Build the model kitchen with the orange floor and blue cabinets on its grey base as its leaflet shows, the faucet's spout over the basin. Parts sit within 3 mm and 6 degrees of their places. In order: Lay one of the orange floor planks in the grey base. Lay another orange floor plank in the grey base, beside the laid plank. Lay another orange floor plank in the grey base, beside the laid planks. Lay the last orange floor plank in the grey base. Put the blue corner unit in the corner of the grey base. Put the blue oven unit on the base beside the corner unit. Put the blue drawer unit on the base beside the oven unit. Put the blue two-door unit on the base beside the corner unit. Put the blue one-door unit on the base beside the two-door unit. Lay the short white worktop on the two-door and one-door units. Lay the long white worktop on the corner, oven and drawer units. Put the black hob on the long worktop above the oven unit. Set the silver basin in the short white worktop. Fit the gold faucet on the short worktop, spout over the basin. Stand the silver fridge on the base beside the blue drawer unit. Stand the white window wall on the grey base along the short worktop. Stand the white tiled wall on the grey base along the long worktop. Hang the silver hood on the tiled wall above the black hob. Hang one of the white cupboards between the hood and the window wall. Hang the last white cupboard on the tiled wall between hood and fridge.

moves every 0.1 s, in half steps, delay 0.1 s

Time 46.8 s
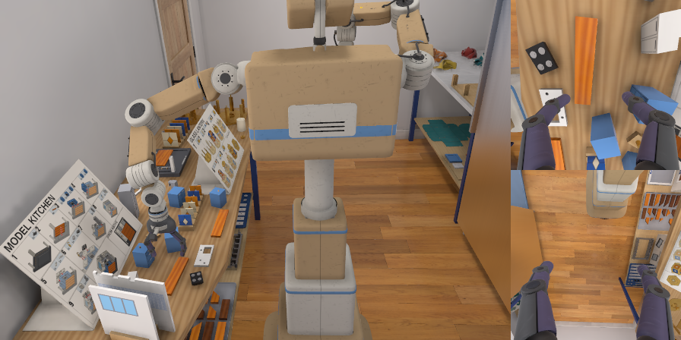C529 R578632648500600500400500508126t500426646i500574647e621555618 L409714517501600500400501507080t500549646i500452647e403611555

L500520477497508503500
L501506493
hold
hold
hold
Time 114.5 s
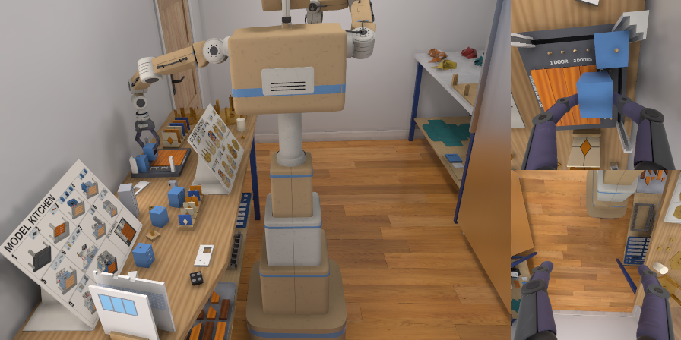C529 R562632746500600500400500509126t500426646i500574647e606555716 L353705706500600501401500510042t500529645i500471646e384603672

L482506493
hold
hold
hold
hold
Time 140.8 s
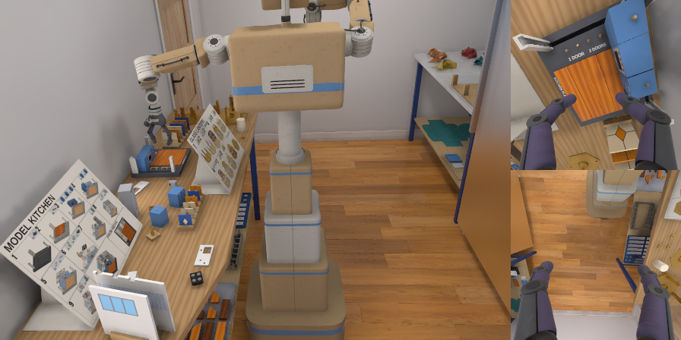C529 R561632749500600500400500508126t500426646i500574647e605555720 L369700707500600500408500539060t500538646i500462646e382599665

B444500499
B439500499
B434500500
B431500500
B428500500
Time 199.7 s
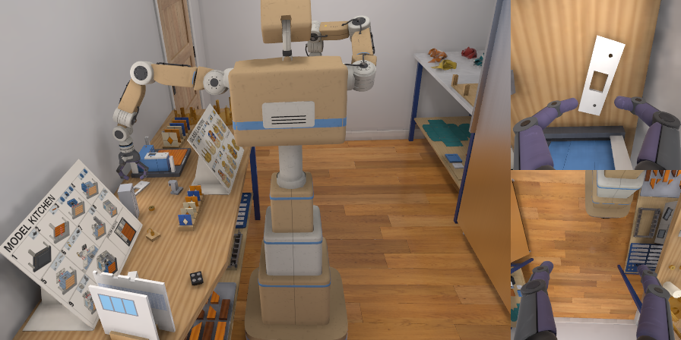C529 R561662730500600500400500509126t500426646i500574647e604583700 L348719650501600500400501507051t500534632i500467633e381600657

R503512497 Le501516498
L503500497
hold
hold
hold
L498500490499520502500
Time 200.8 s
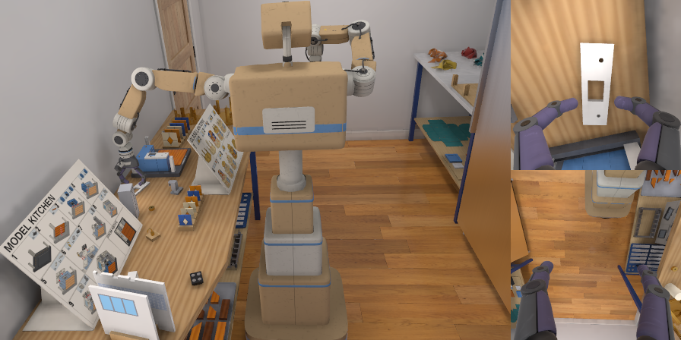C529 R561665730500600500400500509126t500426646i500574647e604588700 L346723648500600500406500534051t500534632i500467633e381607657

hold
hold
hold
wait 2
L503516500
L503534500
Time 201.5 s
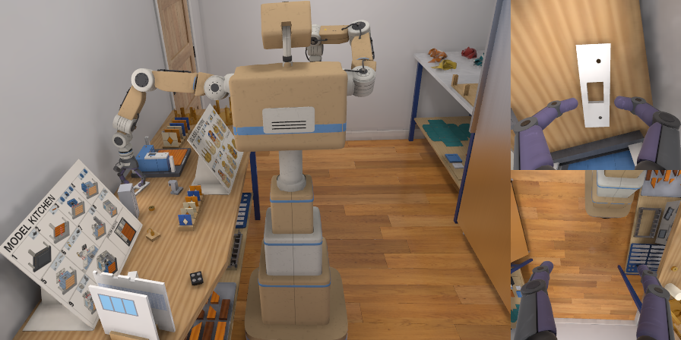C529 R561665730500600500400500509126t500426646i500574647e604588700 L346724648500600500407500537051t500534632i500467633e381608657

L503536497
L501524498
L501510498
hold
hold
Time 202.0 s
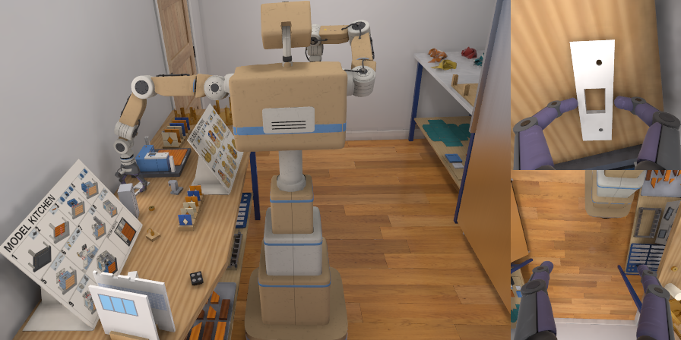C529 R561665730500600500400500509126t500426646i500574647e604588700 L346731648500600500407500537051t500534632i500467633e380614655

Lt500495498i500504498
hold
Li500504498
Lt500501501i500501500
Lt500499501i500504499
Lt500499500i500505498
Lt500497498
hold
Lt500495498i500506499
hold
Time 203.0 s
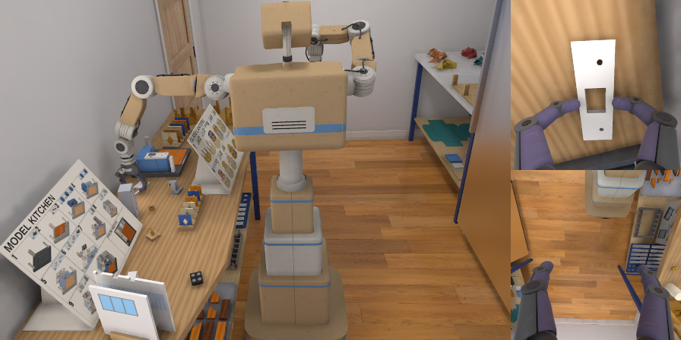C529 R561665730500600500400500509126t500426646i500574647e604588700 L346731648500600500407500537043t500530630i500471630e380614655

hold
L503486497
L504472498
L505450504
L508428509t500495499i500508498
L520402523500494500500
L533392539500488500500t500494498i500510497
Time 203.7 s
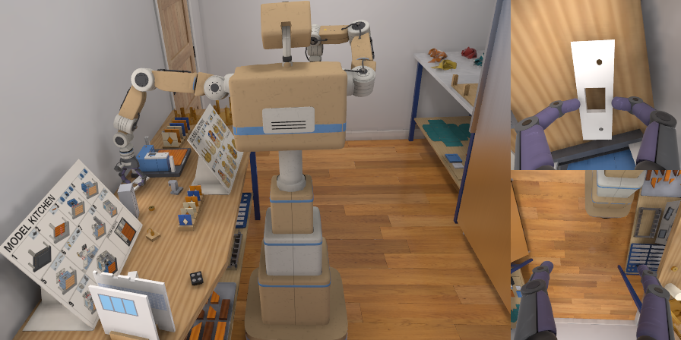C529 R560665730500600500400500509126t500426646i500574647e604588700 L347722649499600500407500537043t500530630i500471631e381605657

L552404563501482498500
L567430582501480498500t500492497i500512496
L565462601501480498500
L549484614500478497500t500491497i500514495
L512496620500480497500e510510542
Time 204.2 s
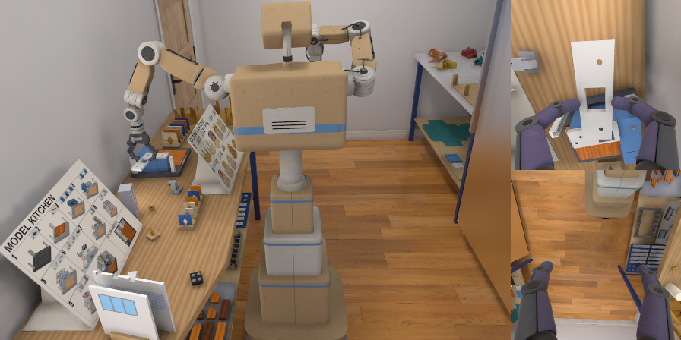C529 R561665730500600500400500509126t500426646i500574647e604588700 L360702667499600500403499523042t500530630i500471631e391583666

L478500623500482500500t500490496i500515494
L451502615500486500500i500516494
L440502600502490501500
L447504573502494501500
L462508547
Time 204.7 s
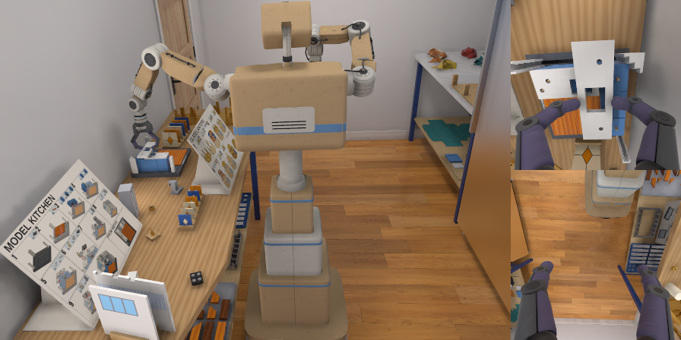C529 R560665730500600500400500509126t500426646i500574647e604588700 L353703697500600499400500509042t500529631i500471631e391591676

L482504519
hold
L501494498
hold
hold
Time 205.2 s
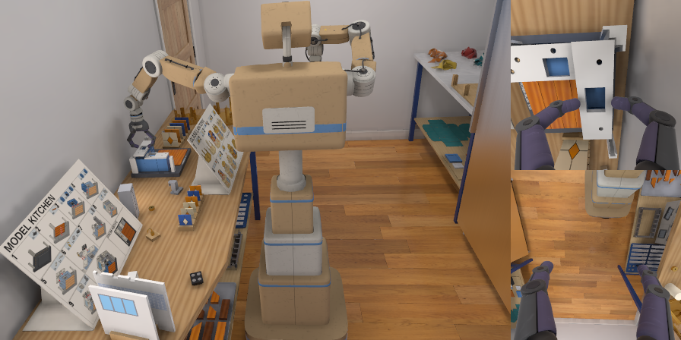C529 R561665730500600500400500509126t500426646i500574647e604588700 L348704704499600500400499508042t500529631i500471631e390597678

hold
hold
L501502496500500497500
L501508496
L501510496500500497500
L503508497
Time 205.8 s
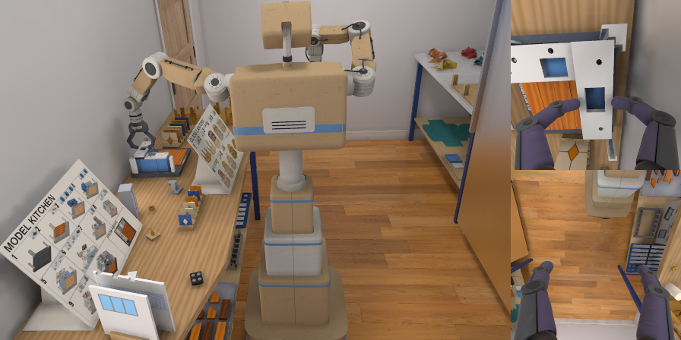C529 R561665730500600500400500509126t500426646i500574647e604588700 L347706704501600500400501508043t500529631i500470631e390599678

L501508496
L503508497
hold
hold
L503498497
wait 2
Lt500494498i500509497
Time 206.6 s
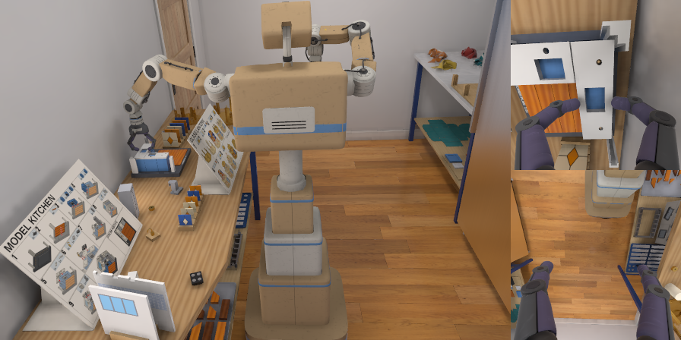C529 R561665730500600500400500509126t500426646i500574647e604588700 L347708704501600500400501508043t500530631i500470631e389602679

Lt500499500i500501500
Lt500502500i500498500
Lt500505501i500495502
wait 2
L503490497t500501501i500499500
L504478498
L506472479t500497499i500503500
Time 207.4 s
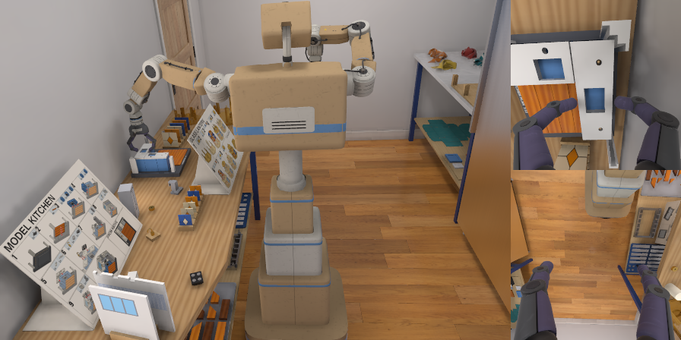C529 R561665730500600500400500509126t500426646i500574647e604588700 L347708704501600500400501508052t500534632i500466633e389602679

L507474449500498500500t500494497i500508498
L515472414500496500500t500498499i500503499
L526468388499494502500t500496500i500507498e508436458
L539456378499494502500t500501501i500499499e518426458
L550442384500492500500t500501500e529420461
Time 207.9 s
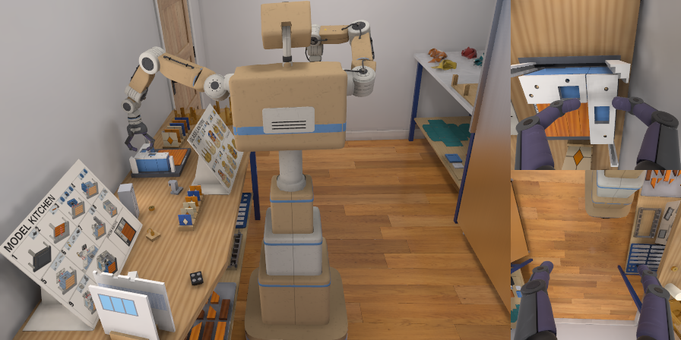C529 R560665730500600500400500509126t500426646i500574647e604588700 L350702689501600500400501505043t500530631i500471632e389590671

L548440408500494500500t500502499e531432468
L539450436500496500500
L524468463498498499500
hold
hold
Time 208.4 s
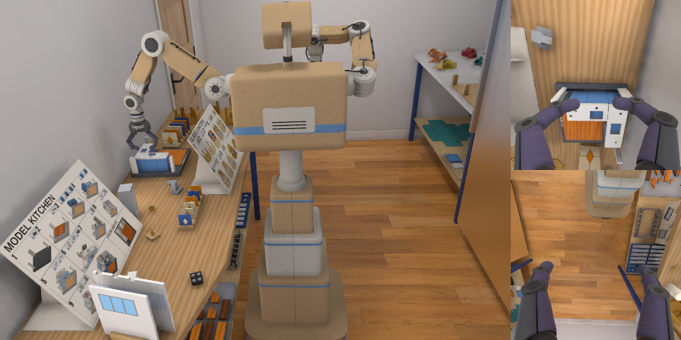C529 R561665730500600500400500509126t500426646i500574647e604588700 L360690668499600501400499501045t500531630i500470631e397574663

hold
L503496497
hold
hold
L503494497
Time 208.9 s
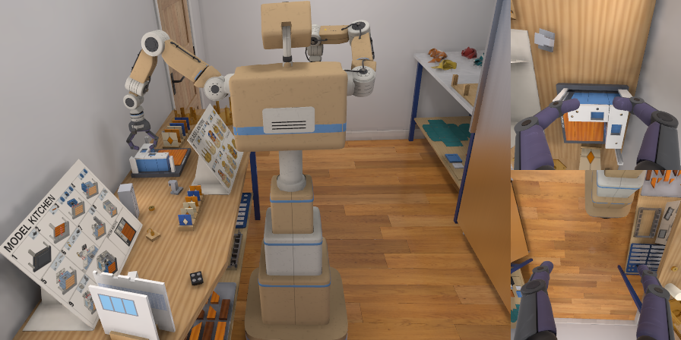C529 R561665730500600500400500509126t500426646i500574647e604588700 L360690668500600500400500501045t500531630i500470631e397573663

hold
hold
hold
B497499503
B489495514
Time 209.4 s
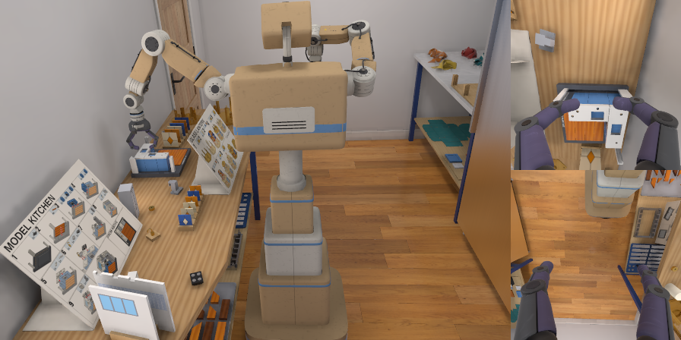C529 R561665730500600500400500509126t500426646i500574647e604588700 L360690668500600500400500501045t500531630i500470631e397573663

B478489528
B467482543
B457477556
B449472565
B445470570
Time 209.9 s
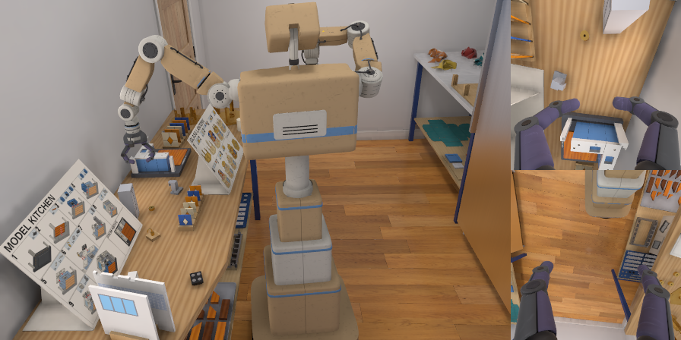C529 R554665718500600500400500495126t500426646i500574647e603587695 L365690629500600500401500487045t500531630i500470631e401573634

B442468576
B443468574
B446470570
B451473563
B459478553
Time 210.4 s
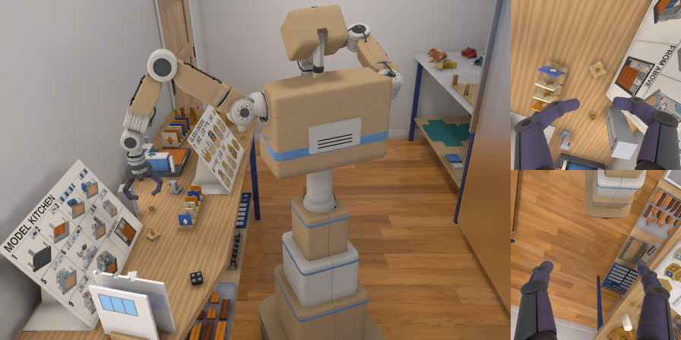C529 R547665695500600500405500470126t500426646i500574647e599588685 L387689560500600500408500462045t500531630i500470631e420573575

B468483540
B480490525
hold
hold
hold
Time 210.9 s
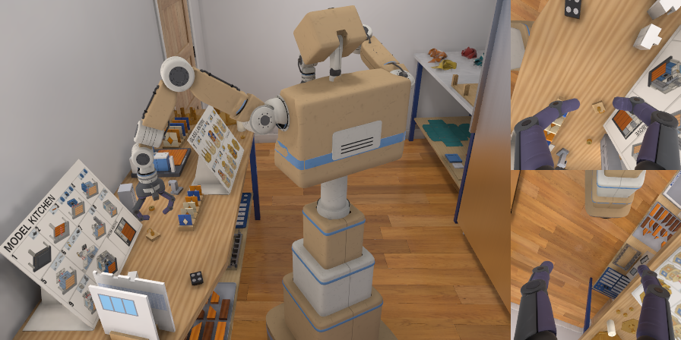C529 R546665685500600500408500460126t500426646i500574647e598588679 L401690534500600500412500453045t500531630i500470631e435573548

hold
hold
hold
hold
hold
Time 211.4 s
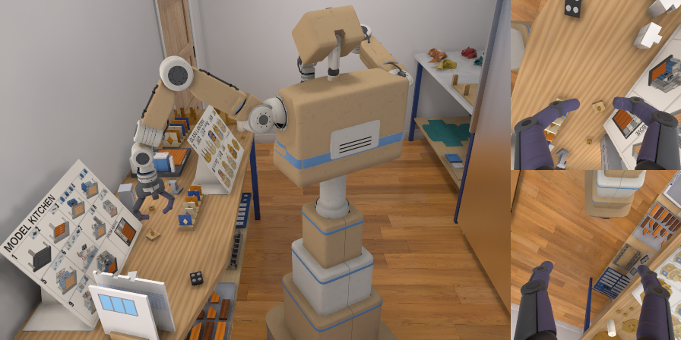C529 R546665685500600500408500460126t500426646i500574647e599588680 L400690535500600500412500453045t500531630i500470631e435573548

hold
hold
L516504480500502500500
L531516458500506500500
L547530438500512500500
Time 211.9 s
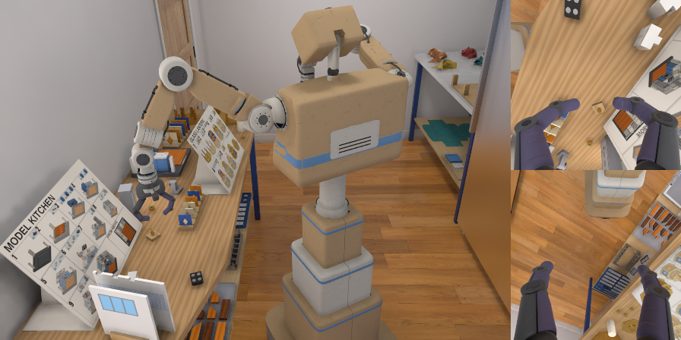C529 R546665686500600500408500460126t500426646i500574647e598588680 L402691533500600500411500454045t500531630i500470631e435573548

L559544424500516500500
L565552422502518501500
L573558422500520500500
L573560428499520502500
L572564432499518502500
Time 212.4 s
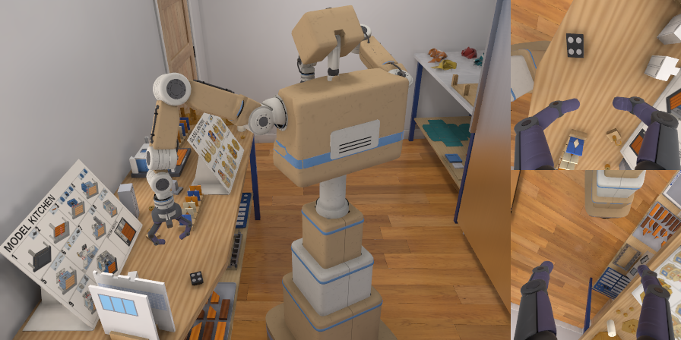C529 R546665685500600500408500460126t500426646i500574647e598588680 L417704514501600500405501468045t500531630i500470631e432582538

L570568438
L564564446500504500500
L546550462
L530536478
L516518490
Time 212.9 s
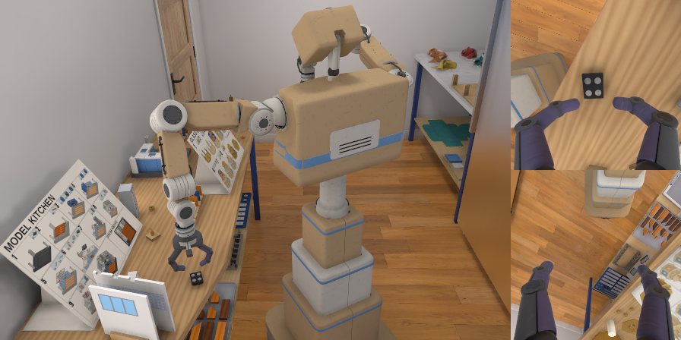C529 R546665685500600500408500460126t500426646i500574647e598588680 L432720501500600501403500474045t500531630i500470631e428600529

hold
hold
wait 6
L501500498
hold
hold
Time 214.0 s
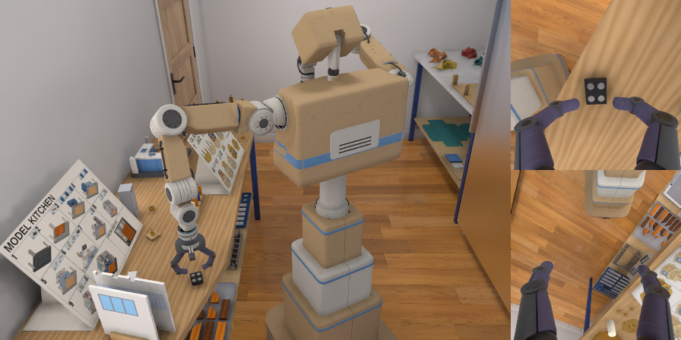C529 R546665686500600500408500460126t500426646i500574647e598588680 L433722501500600500403500474045t500531630i500470631e427604528

hold
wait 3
L504516498
L504534498
L503534500500502500500
L503524500
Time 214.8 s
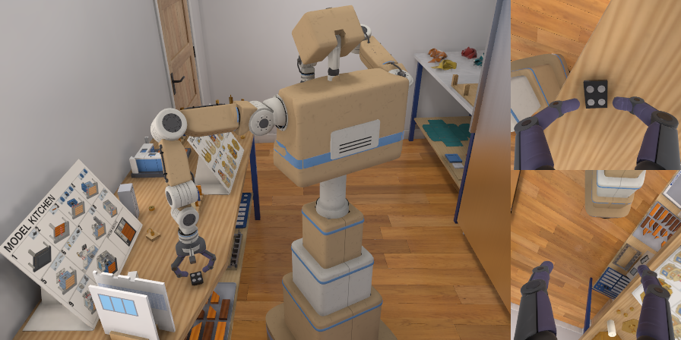C529 R546665686500600500408500460126t500426646i500574647e598588680 L433726501500600500403500474045t500531630i500470631e427608528

L503512500499500502500
hold
hold
Lt500496500i500506500
Lt500490500i500512500
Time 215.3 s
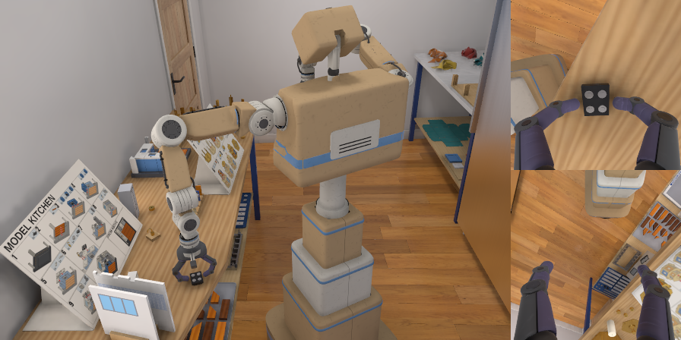C529 R546665686500600500408500460126t500426646i500574647e598588680 L433729501500600500403500475045t500531630i500470631e426611528

Lt500493500i500506500
Lt500497499i500503498
Lt500497498i500503497
Lt500497499i500504498
hold
Lt500496499i500505499
Li500506498
Lt500495498i500507498
Lt500494498i500508497
